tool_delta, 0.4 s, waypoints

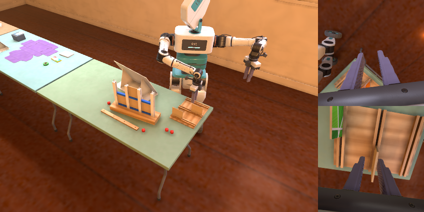R 291 1168 1387, -1 100 0, 55 0 83, 30. L 677 972 1410, 0 100 0, 33 0 -94, 32. Base. Camera 1334, 0 66 75, 100 -1 0

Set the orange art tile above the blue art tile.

R472517514500499500500 L500500500 B500500500
